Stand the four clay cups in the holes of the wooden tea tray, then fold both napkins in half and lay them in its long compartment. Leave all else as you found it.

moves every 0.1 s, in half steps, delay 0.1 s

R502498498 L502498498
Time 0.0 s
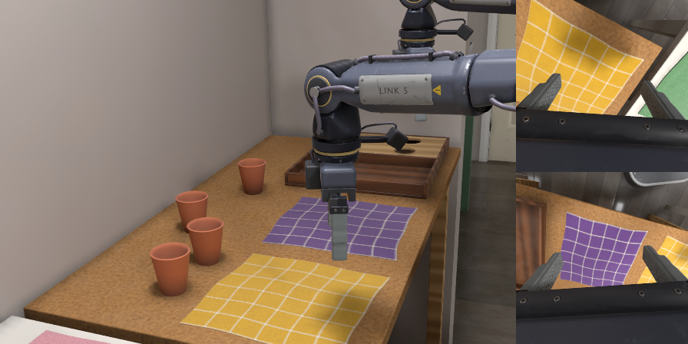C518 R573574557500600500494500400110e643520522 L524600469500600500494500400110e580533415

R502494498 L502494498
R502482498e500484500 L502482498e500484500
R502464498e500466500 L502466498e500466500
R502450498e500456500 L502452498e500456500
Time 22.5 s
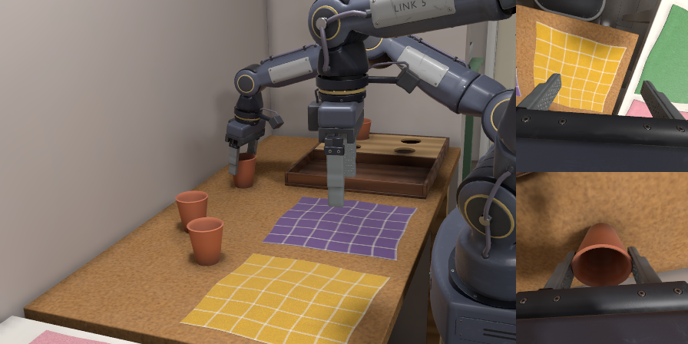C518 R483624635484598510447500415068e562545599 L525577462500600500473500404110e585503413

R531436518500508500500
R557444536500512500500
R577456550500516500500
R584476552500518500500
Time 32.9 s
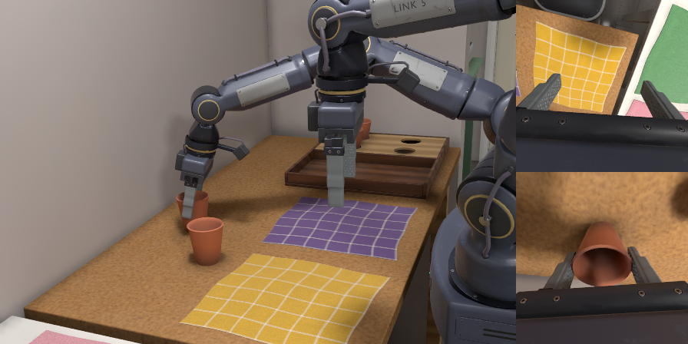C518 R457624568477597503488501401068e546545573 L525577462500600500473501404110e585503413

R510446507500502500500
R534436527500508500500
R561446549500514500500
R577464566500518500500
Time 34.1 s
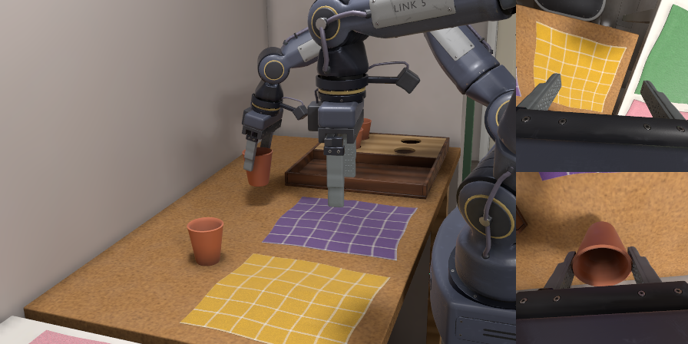C518 R495610600479597511455500410068e578518590 L525577462500600500473501404110e585503413

R585494568500522500500
R585496570500524500500
R585494570500524498500
R587494573500524498500
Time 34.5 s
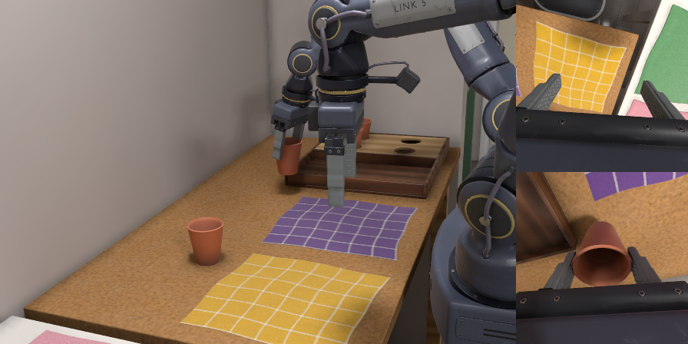C518 R513609615481597514441500419068e590513592 L525577462500600500473501404110e585503413

R585494570500522500500
R585494570500522500500
R585494568500522500500
R585496568500522500500
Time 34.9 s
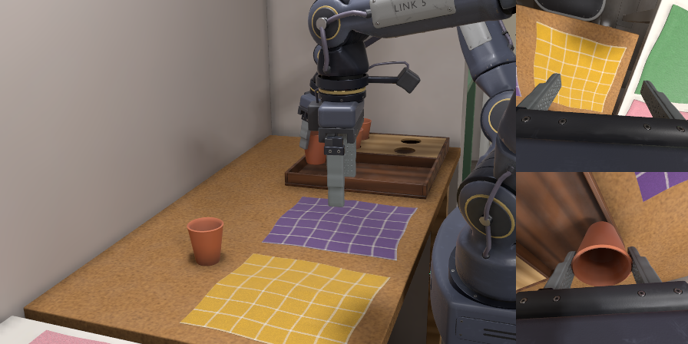C518 R531608631484597516428500430068e601510593 L525577462500600500473500404110e585503413

R585494568500522500500
R587494571500524498500
R587494571500524498500
R585494568500522500500
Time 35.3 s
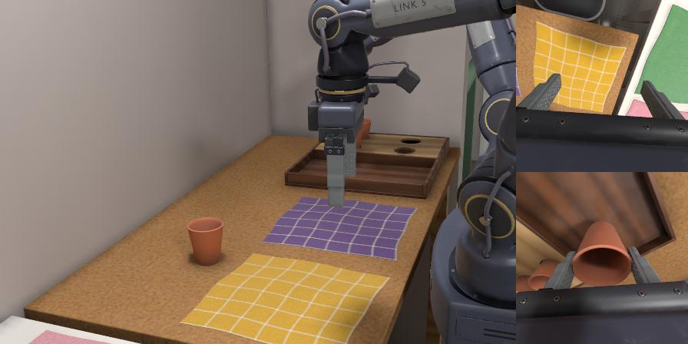C518 R549608646487597519417500444068e609508594 L525577462500600500473500404110e585503413

R585492568502522500500
R587494571502522500500e525508514
R587494571500522500500
R587496571500522500500
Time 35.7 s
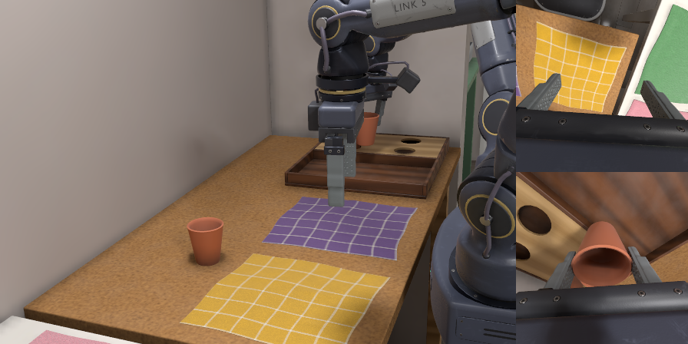C518 R567607661490597521409500458068e614509596 L525577462500600500473500404110e585503413

R583494568500522500500
R587494571502522500500
R587494569502522500500
R585498566500522500500
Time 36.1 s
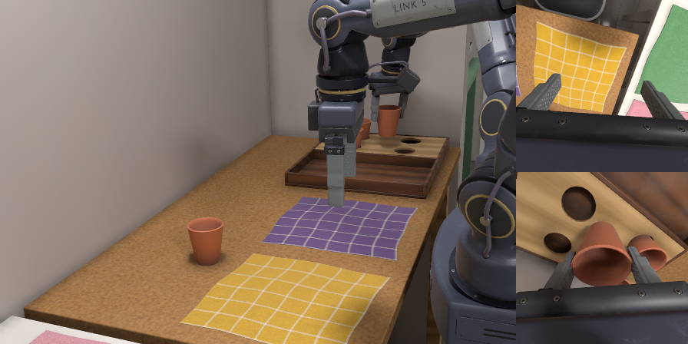C518 R585606676494597522404500473068e617512600 L525577462500600500473500404110e585503413

R580502564500520500500
R561516547500514500500
R538526527502508498500
R513518511502504498500
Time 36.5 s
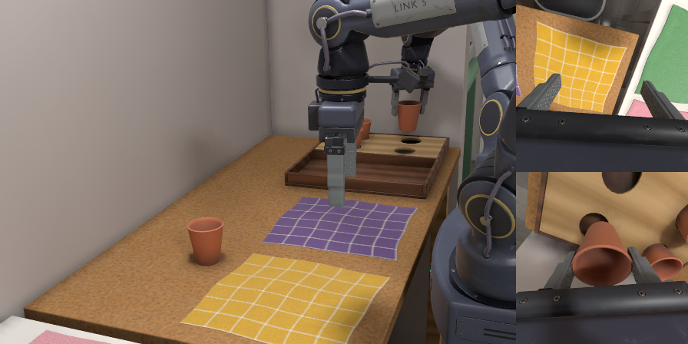C518 R601608689497598522401500487068e619518607 L525577462500600500473500404110e585503413

hold
hold
hold
hold
